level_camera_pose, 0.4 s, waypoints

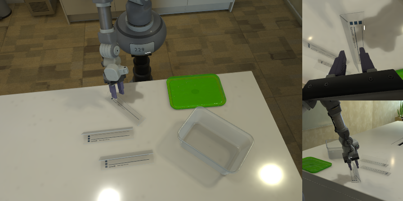R -164 913 623, 7 91 -41, 65 26 71, 36. Camera 993, 0 84 54, 100 0 0
R459728406507591459565526571036

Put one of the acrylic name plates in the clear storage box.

R460736403507591460565526571036
